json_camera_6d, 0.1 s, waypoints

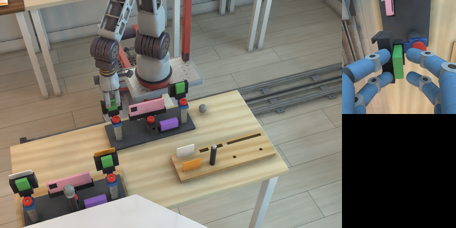R -227 -51 1552, -2 67 75, 28 72 -63, 20, tips 18 -19 146, 18 17 146, -18 18 146, -18 -17 146. Base. Camera 1311, 0 -67 -74
{"arm": {"position": [-0.227, -0.051, 1.552], "rotation": [0.958, -0.201, 0.202, 0.285, 0.719, -0.634], "gripper": 0.020, "thumb": [0.018, -0.019, 0.146], "index": [0.018, 0.017, 0.146], "middle": [-0.018, 0.018, 0.146], "ring": [-0.018, -0.017, 0.146]}, "base": [0.000, 0.000, 0.000]}

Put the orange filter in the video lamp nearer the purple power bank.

{"arm": {"position": [-0.227, -0.062, 1.541], "rotation": [0.959, -0.203, 0.199, 0.284, 0.714, -0.640], "gripper": 0.020, "thumb": [0.018, -0.019, 0.146], "index": [0.018, 0.018, 0.146], "middle": [-0.018, 0.019, 0.146], "ring": [-0.018, -0.018, 0.146]}, "base": [0.000, 0.000, 0.000]}
